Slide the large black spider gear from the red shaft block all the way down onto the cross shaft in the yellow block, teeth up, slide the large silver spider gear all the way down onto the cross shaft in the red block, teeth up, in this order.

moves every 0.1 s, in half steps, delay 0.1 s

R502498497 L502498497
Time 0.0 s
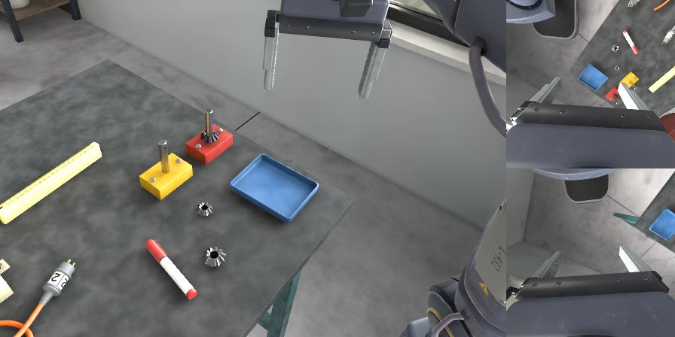C546 R627573373500600500401500510110e677525313 L526576361500600500400500510110e547526286

L498504503
L490512515503500499492
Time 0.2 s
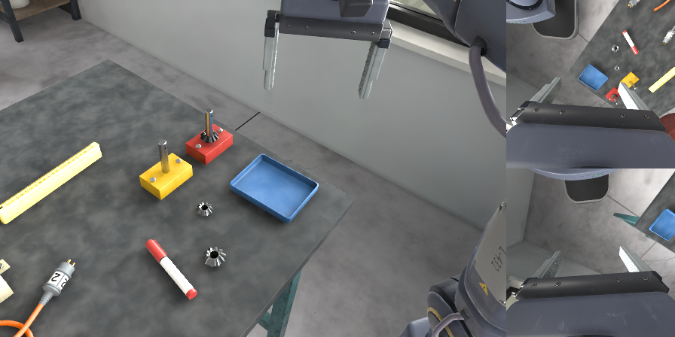C546 R627573373500600500401500510110e677525313 L526576361500600500400500510110e547526286

R501500498 L481528533504498500500
L470542552507496500485
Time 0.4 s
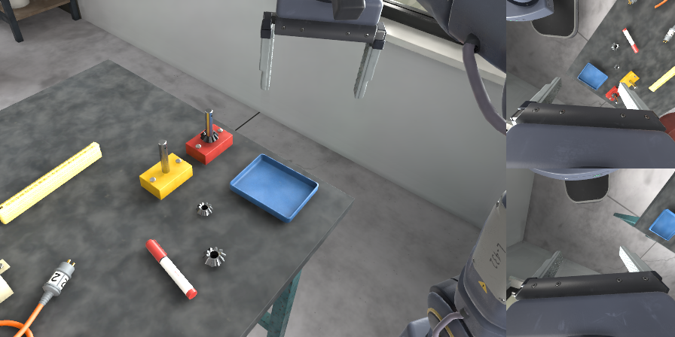C546 R627573372500600500401500510110e677525313 L524579365500600501400500509110e546526290

L462552564509496501500
L455558571509498501478
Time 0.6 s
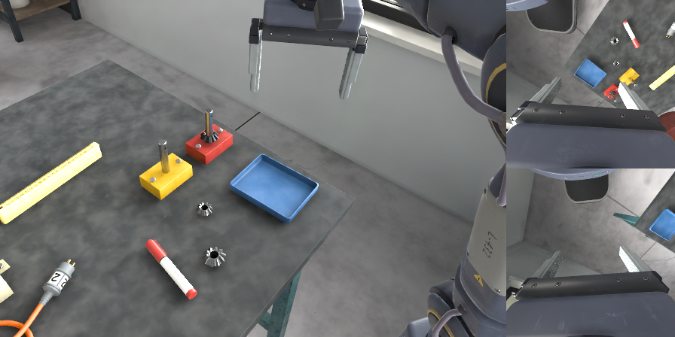C546 R627574373500600500401500510110e677525314 L519585372500600504400500508109e545526295

L456560574510498499500
L456558574510496499486
